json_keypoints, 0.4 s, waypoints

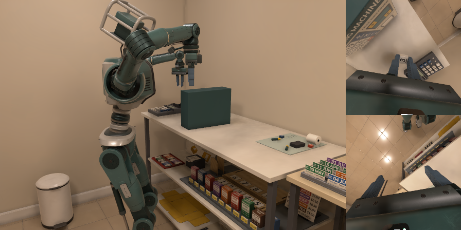R 342 -237 397, 0 0 -100, 0 100 0, 110. L 295 574 267, 0 0 -100, -90 43 0, 21. Base. Camera 296 -1483 562, -3 97 -24, 100 2 -2
{"right": {"points": [342.4, -236.7, 516.7, 342.4, -301.7, 396.7, 342.4, -171.7, 396.8]}, "left": {"points": [294.5, 573.8, 387.2, 276.5, 582.4, 267.1, 313.5, 564.9, 267.3]}, "base": [0.0, 0.0, 0.000]}

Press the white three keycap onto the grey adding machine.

{"right": {"points": [342.5, -236.8, 516.7, 342.5, -301.8, 396.7, 342.5, -171.8, 396.7]}, "left": {"points": [205.0, 684.4, 309.3, 189.1, 685.2, 189.3, 221.0, 685.1, 189.3]}, "base": [0.2, 0.0, 0.000]}
